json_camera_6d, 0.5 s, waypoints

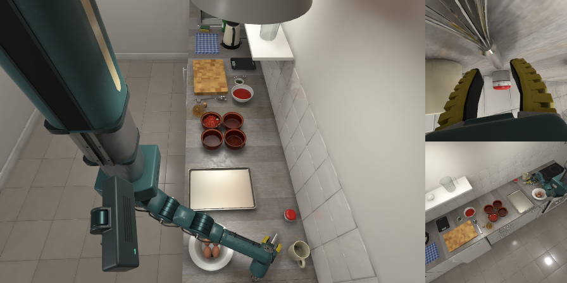R 310 520 1183, 48 -5 88, -81 -40 42, 47. Base. Camera 1298, 3 -57 -82
{"arm": {"position": [0.310, 0.520, 1.183], "rotation": [-0.332, 0.914, 0.234, -0.813, -0.403, 0.420], "gripper": 0.047}, "base": [0.000, 0.000, 0.000]}

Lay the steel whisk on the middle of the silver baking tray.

{"arm": {"position": [0.311, 0.533, 1.200], "rotation": [-0.332, 0.914, 0.233, -0.812, -0.402, 0.423], "gripper": 0.028}, "base": [0.000, 0.000, 0.000]}
